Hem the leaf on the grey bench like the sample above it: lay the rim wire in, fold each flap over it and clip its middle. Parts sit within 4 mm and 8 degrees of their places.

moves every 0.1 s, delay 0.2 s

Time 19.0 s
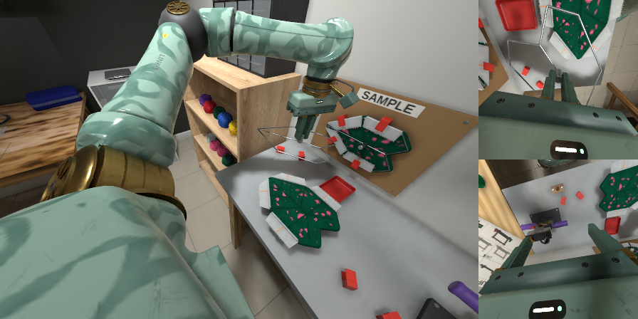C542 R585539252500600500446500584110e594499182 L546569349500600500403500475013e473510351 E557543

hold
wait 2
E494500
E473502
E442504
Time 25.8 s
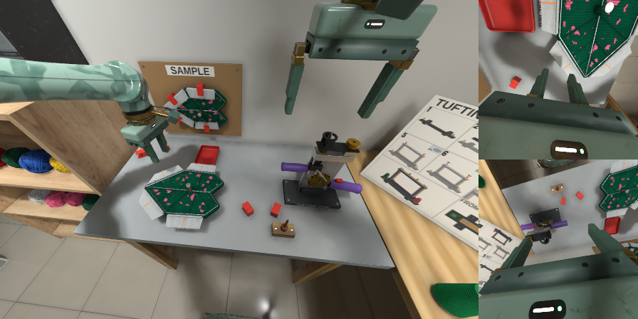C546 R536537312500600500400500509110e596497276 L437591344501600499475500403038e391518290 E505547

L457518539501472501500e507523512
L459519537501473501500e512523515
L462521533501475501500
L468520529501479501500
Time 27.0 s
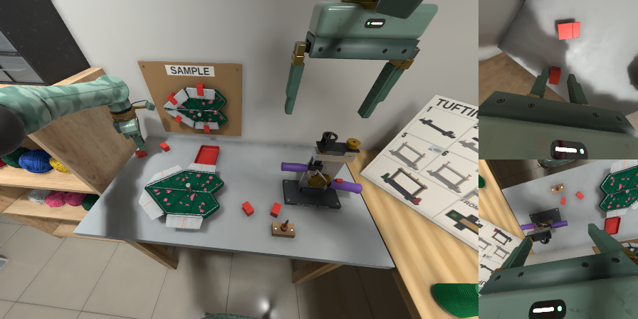C546 R536537312500600500400500509110e596497276 L406608372500600500547500412038e401537301 E505547

hold
L499505500
L498511501500499500500
L498516502
L499517502500499500500
L500516500
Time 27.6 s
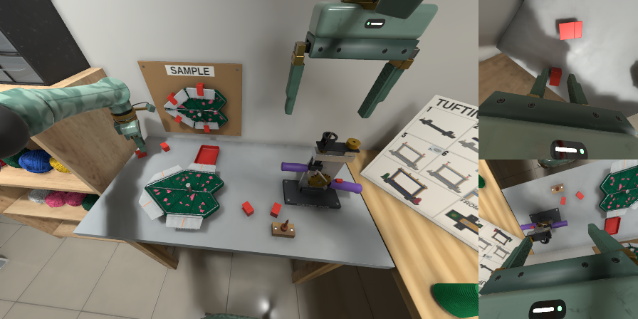C546 R536537312500600500400500509110e596497276 L405610372500600500547500412038e402538302 E505547

L500513499
hold
hold
L500499500
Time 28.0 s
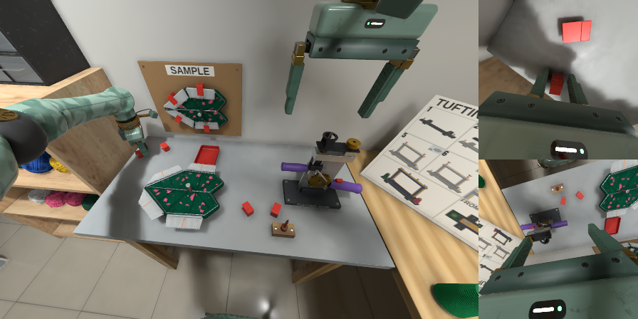C546 R536537312500600500400500509110e596497276 L405617373500600500548499412038e404543303 E505547

L500500500500500500462
L500500499
hold
hold
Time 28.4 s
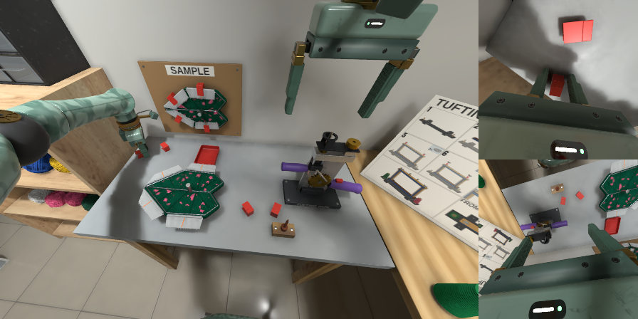C546 R536537312500600500400500509110e596497276 L405618373500600500548499412027e404543303 E505547

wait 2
L500495500
L500489500
L500484500
L500480499500501500500
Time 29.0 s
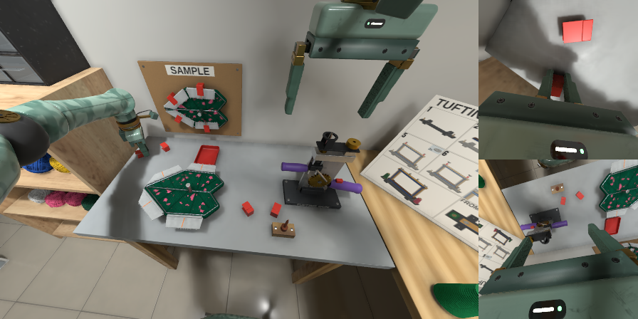C546 R536537312500600499400500509110e596497276 L405617373500600500548499412021e404543303 E505547

L500472498500507500500
L502465497500515500500
L505457494500521499500
L509452489500525499500
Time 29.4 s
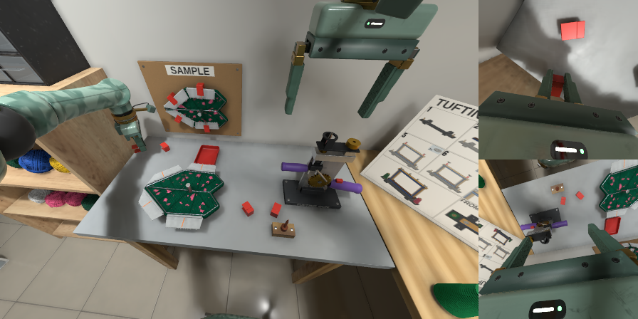C546 R536537312500600499400500509110e596497276 L405609373500600500544500410021e402538301 E505547

L515451481500528499500e482470484
L521456474499529500500
L527464466499529500500
L531473461499529500500
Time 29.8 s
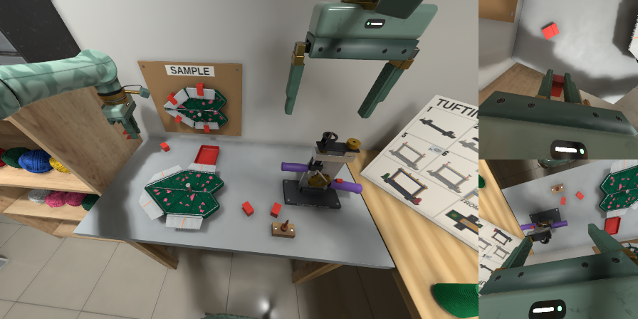C546 R536537312500600499400500509110e596497276 L409589368501600501510501401021e395527296 E505547

L534483457499529499500
L537491455499530499500
L538498454499530499500
L539503454499530499500
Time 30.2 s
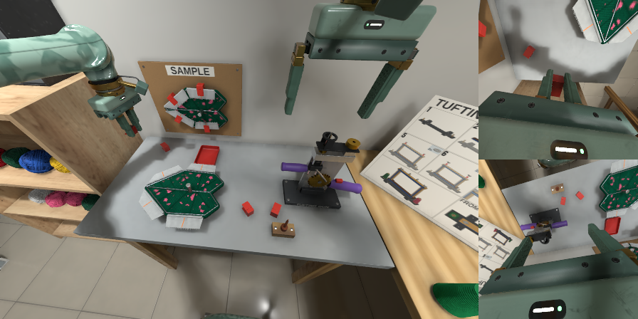C546 R536537312500600499400500509110e596497276 L421578353500600501468501405021e387521288 E505547

L538509453498530499500
L538513454499530500500
L537516455499529500500
L537518456499530499500
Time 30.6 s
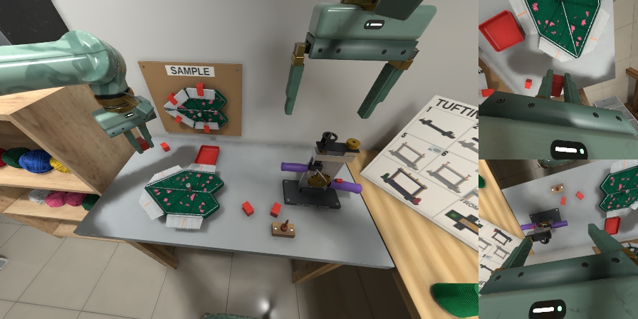C546 R536537312500600499400500509110e596497276 L437578334500600501431501428021e383521284 E505547

L536521456499530499500
L535524457499530499500
L532526460499528500500
L529526465499526500500
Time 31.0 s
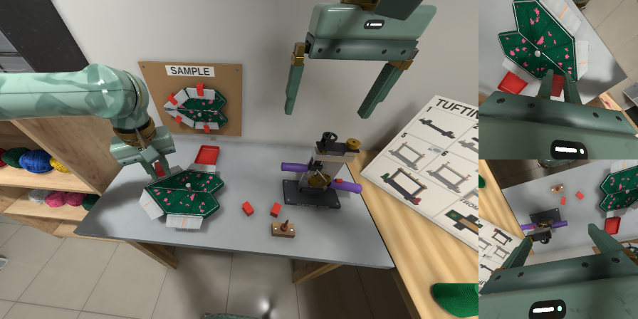C546 R536537312500600499400500509110e596497276 L452586315500600501407501464021e385523287 E505547

L520521475499519499500
L511515486499512499500
L504508494500506499500
L502503497
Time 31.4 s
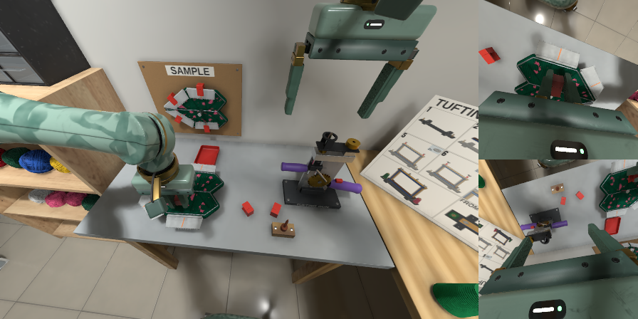C546 R536537312500600499400500509110e596497276 L463597301500600500400500500021e392528294 E505547

hold
hold
hold
hold
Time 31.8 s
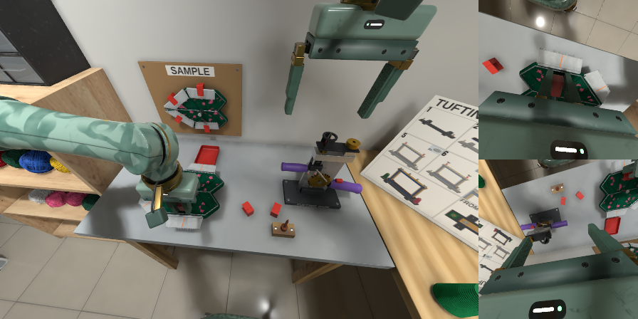C546 R536537312500600500400500509110e596497276 L465599300501600500400501505021e393530295 E505547

hold
L498501487499501500500
L497502474497501500500
L497501469493501501500
L498501470489500501500
L499503472485500501500
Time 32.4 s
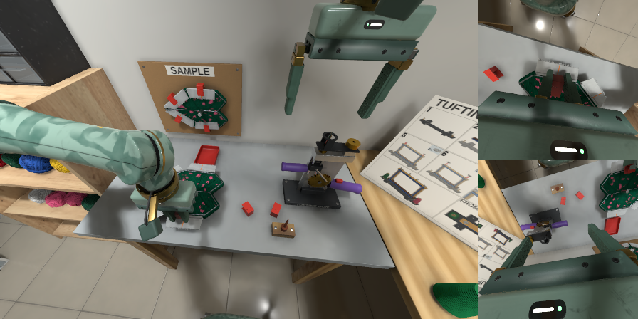C546 R536537312500600500400500509110e596497276 L464599293501600497400501506021e392530295 E505547

L499505474482500501500
L499509479481500501500
L499512484481500501500
L499513491482500501500
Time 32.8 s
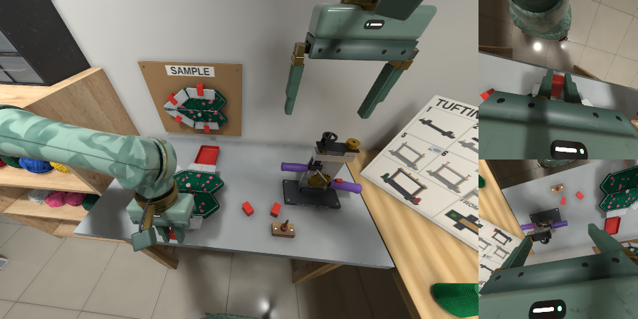C546 R536537312500600500400500509110e596497276 L463601282499597475400501506021e392531295 E505547

L500513498484500501500
L500511504491500500500
L500508507497500500500
L500504510
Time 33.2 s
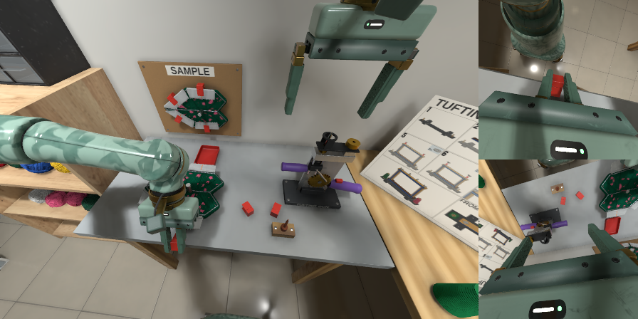C546 R536537312500600500400500509110e596497276 L463607279498588452400501506021e394538297 E505547

L501499512
L501491509
L500484505
L500483505
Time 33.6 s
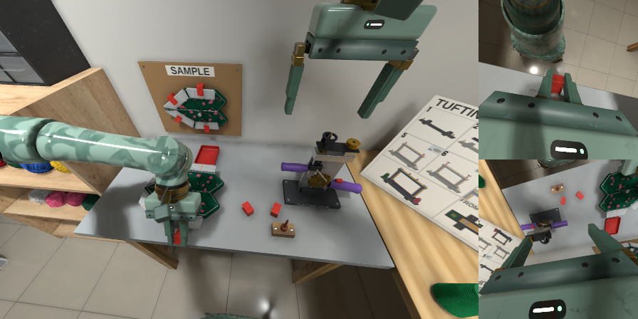C546 R536537312500600500400500509110e596497276 L463608283498587451400501506021e396539298 E505547

L501486509
L501491512
L500496513
L500501511
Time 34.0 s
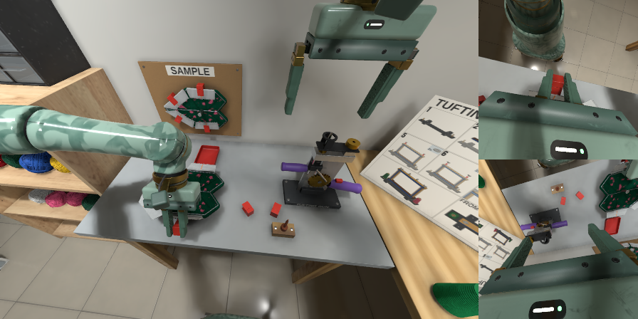C546 R536537312500600500400500509110e596497276 L463602287498587451400501506021e396535298 E505547

L500505508
L501507505
L500507502
L500507500502500500500
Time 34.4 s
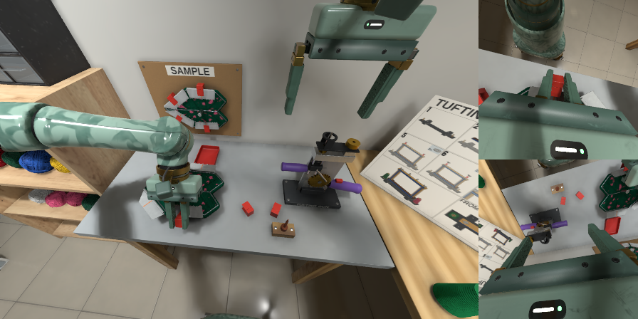C546 R536537312500600500400500509110e596497276 L464603291498587451400501506021e397535299 E505547

L500507500504500500500
L500507500509500500500
L500506500513500499500
L500506500514500499500
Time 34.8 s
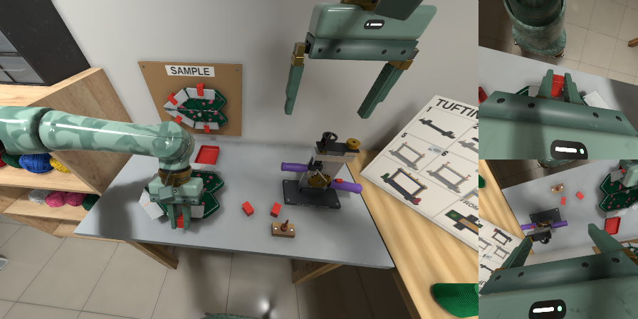C546 R536537312500600500400500509110e596497276 L464606292498589455400501506021e397536299 E505547

L500506501514500499500
L500505501515500499500
L500505502515500499500
L500504502514500499500
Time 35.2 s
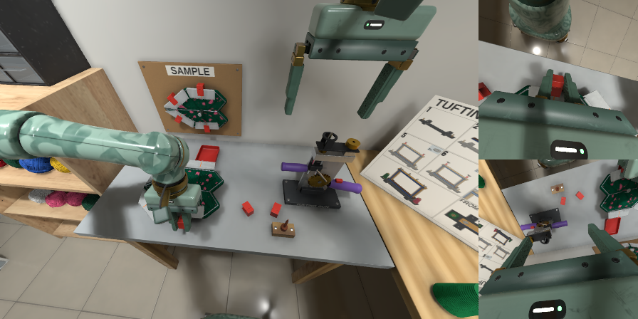C546 R536537312500600500400500509110e596497276 L464608292499597475400501506021e394536297 E505547

L500504503514500500500
L500503503511500500500
L500502504507500499500
L500501504504500499500
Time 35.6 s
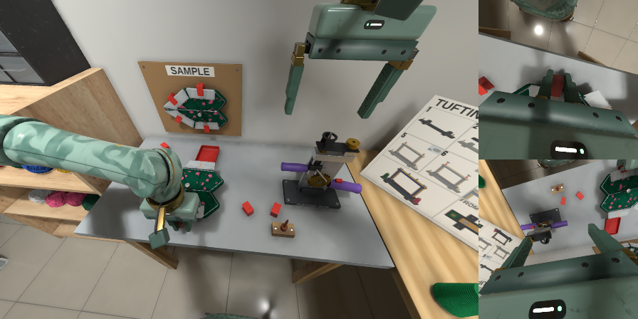C546 R536537312500600500400500509110e596497276 L464610293500600496400500506021e393536296 E505547

L500501504
L500501504
L500501503
L500501502
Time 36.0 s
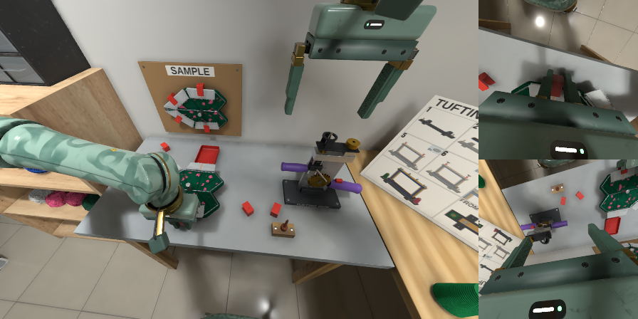C546 R536537312500600500400500509110e596497276 L464610295501600502400501506021e393536296 E505547

hold
hold
hold
hold
L500501500499500500517
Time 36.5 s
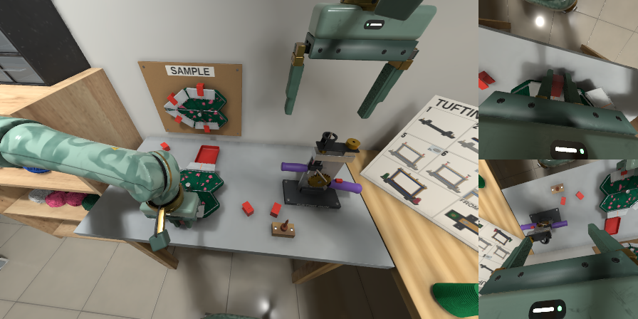C546 R536537312500600500400500509110e596497276 L464610295501600502400501506021e393536296 E505547

hold
hold
hold
hold
hold
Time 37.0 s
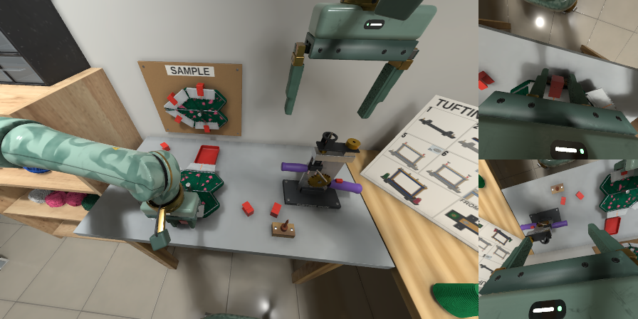C546 R536537312500600500400500509110e596497276 L464610295501600501400501506038e393536296 E505547

R509497499500504500500 L500495498500500500493
R520492497500509500500 L500489497
R534481495500516500500 L500482497
R542474495501520500500 L502478497
R537478496501518500500 L509477500500502501500
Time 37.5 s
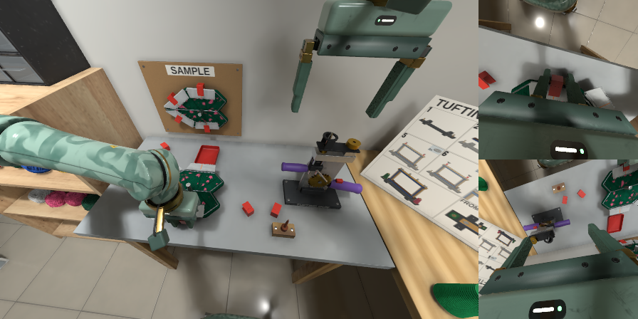C546 R540536312500600499401500515110e599497273 L464608295501600501400501506031e393535295 E505547

R526487497500512500500 L518477503500505501500
R514495499500506500500 L531480506500507500500
R504498499500502499500 L542484508500508500500
L551490510500509500500
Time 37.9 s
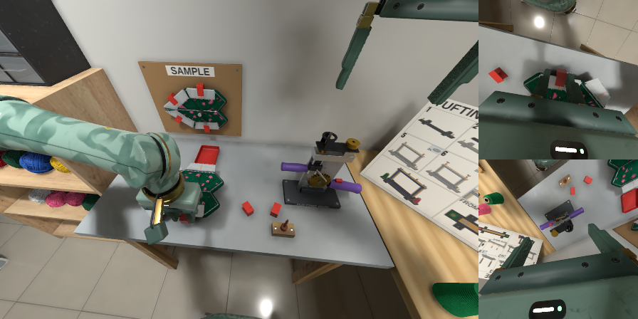C546 R554528310500600500408500539110e607495265 L468598295501600501400500510031e396528297 E505547

R500500500 L555497511500510500500
L558504511500510500500e557510519
L558508510500510499500e556515514
L557512510500510499500
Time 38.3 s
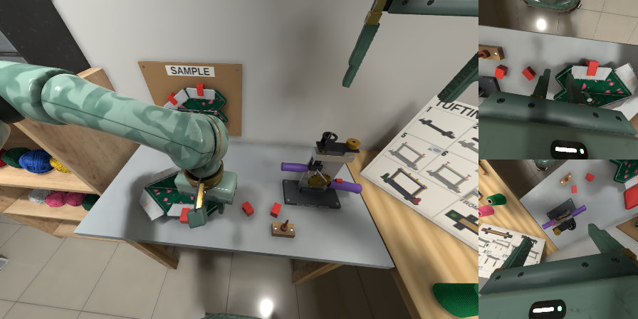C546 R555527310501600500409500540110e607494264 L488594299500600501403500523031e417523306 E505547

L555514510500510499500
L550517509500509499500
L544519509501508499500
L531516507501506499500
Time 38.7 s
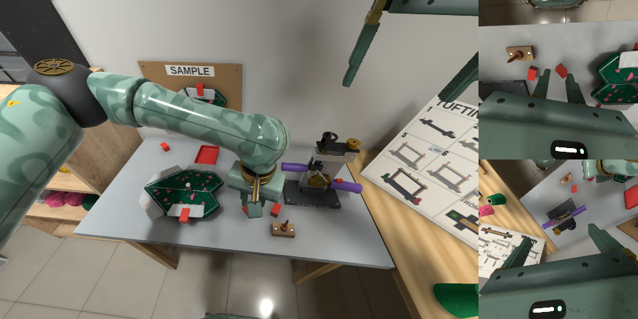C546 R555527310501600500409500540110e607494264 L512598302500600500407500536031e441529310 E505547

L518511504501504499500
L507506502
hold
L500500500500500500500
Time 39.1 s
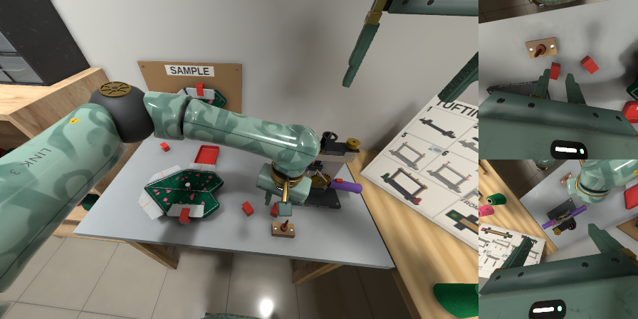C546 R555527310501600500409500540110e606494264 L526604305500600500411501545031e454536309 E505547

hold
L500500500
hold
hold
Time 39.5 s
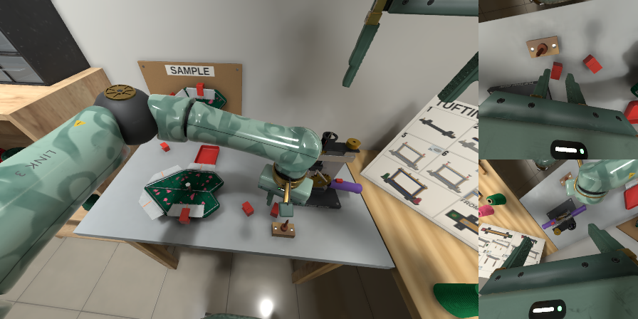C546 R555527310500600500409500540110e607494264 L527605305501600500411501545031e455537309 E505547

hold
hold
R500499499
hold
hold
R500499499
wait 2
L500505498500501500500
L500512496
L500518495500501500500
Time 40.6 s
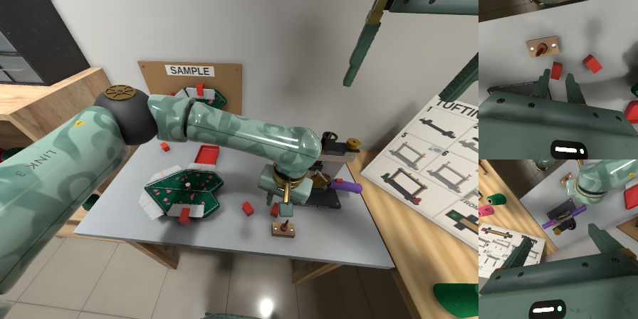C546 R556527310500600500409500540110e607494264 L527605305501600500411501545031e455537309 E505547

L500520495
L499518497
L499513499
L500507500
